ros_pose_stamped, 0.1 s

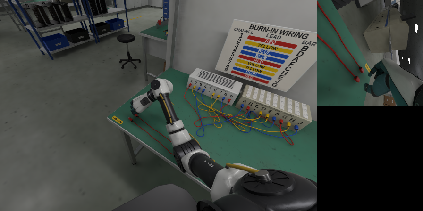R 575 -138 883, 56 23 -79, -38 93 0, 13, tips 15 27 125, 15 67 126, 7 43 74, -10 40 66, -22 39 59. Base. Head -25 44. Camera 88 -38 1435, 62 -30 -73, -42 -91 2
pose: {position: {x: 0.5748, y: -0.1384, z: 0.8826}, orientation: {x: -0.183, y: 0.929, z: 0.061, w: 0.315}}
gripper: {position: 0.0126}
thumb: {thumb_x: 0.0152, thumb_y: 0.0273, thumb_z: 0.1246}
index: {index_x: 0.0150, index_y: 0.0666, index_z: 0.1257}
middle: {middle_x: 0.0065, middle_y: 0.0433, middle_z: 0.0738}
ring: {ring_x: -0.0098, ring_y: 0.0400, ring_z: 0.0658}
little: {little_x: -0.0215, little_y: 0.0389, little_z: 0.0594}
base: {forward: 0.0000, left: 0.0000, turn_left: 0.000}
head: {pan: -0.437, tilt: 0.769}

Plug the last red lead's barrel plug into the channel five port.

pose: {position: {x: 0.5797, y: -0.1370, z: 0.8656}, orientation: {x: -0.194, y: 0.927, z: 0.065, w: 0.314}}
gripper: {position: 0.0140}
thumb: {thumb_x: 0.0152, thumb_y: 0.0263, thumb_z: 0.1246}
index: {index_x: 0.0149, index_y: 0.0670, index_z: 0.1257}
middle: {middle_x: 0.0065, middle_y: 0.0435, middle_z: 0.0739}
ring: {ring_x: -0.0098, ring_y: 0.0404, ring_z: 0.0655}
little: {little_x: -0.0206, little_y: 0.0392, little_z: 0.0586}
head: {pan: -0.435, tilt: 0.769}
